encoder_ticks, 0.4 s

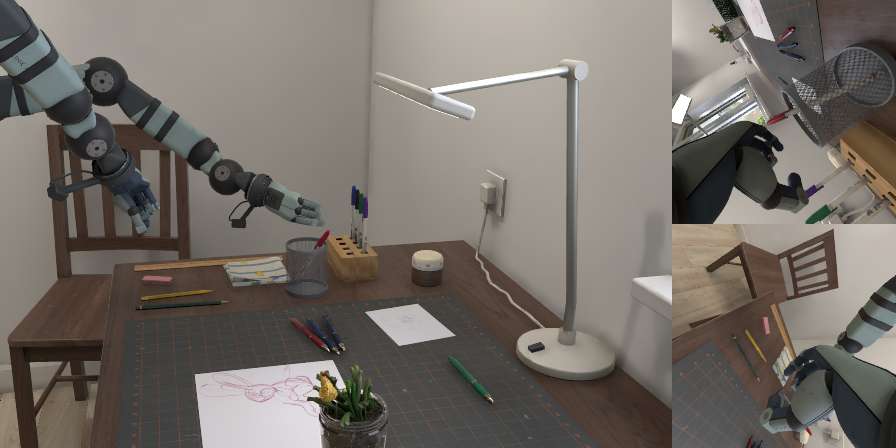R joints 149 13 31 129 3 4 -80, 433 -38 180, 41 -14 -90, 10 99 -10, 18, tips 14 18 91, 14 61 91, 5 36 62, -9 34 55. L joints 106 3 7 62 -29 21 -105, 756 96 138, 92 14 -36, -15 99 -1, 22, tips 13 -15 91, 14 -63 91, 5 -36 62, -9 -34 54. Torso joints 657. Camera 463 -1209 563, 23 92 -31, 97 -24 1
3747,2199,2396,3512,2086,2090,1134,18,14,18,91,14,61,91,5,36,62,-9,34,55,3255,2082,2128,2758,1715,2285,849,22,13,-15,91,14,-63,91,5,-36,62,-9,-34,54,657

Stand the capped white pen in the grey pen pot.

3747,2200,2396,3513,2086,2090,1134,18,14,18,90,14,61,91,5,36,62,-9,34,55,3267,2083,2127,2764,1716,2280,852,21,13,-15,90,13,-63,91,5,-36,61,-9,-34,55,657
